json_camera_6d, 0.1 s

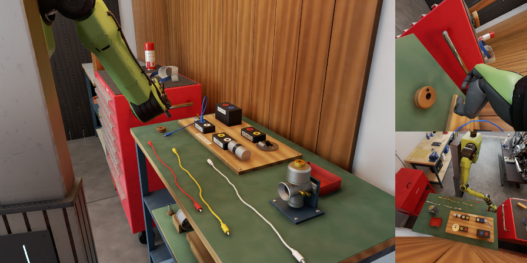R -131 -78 1397, 49 68 55, -30 -46 84, 10, tips 18 29 106, 18 65 107, 6 44 74, -10 41 66. Base. Camera 518, -3 -93 -38
{"arm": {"position": [-0.131, -0.078, 1.397], "rotation": [-0.821, 0.571, 0.022, -0.298, -0.461, 0.836], "gripper": 0.010, "thumb": [0.018, 0.029, 0.106], "index": [0.018, 0.065, 0.107], "middle": [0.006, 0.044, 0.074], "ring": [-0.010, 0.041, 0.066]}, "base": [0.000, 0.000, 0.000]}

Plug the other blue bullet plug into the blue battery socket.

{"arm": {"position": [-0.121, -0.075, 1.398], "rotation": [-0.884, 0.459, 0.089, -0.154, -0.465, 0.872], "gripper": 0.010, "thumb": [0.017, 0.030, 0.106], "index": [0.018, 0.065, 0.107], "middle": [0.006, 0.044, 0.074], "ring": [-0.010, 0.041, 0.066]}, "base": [0.000, 0.000, 0.000]}
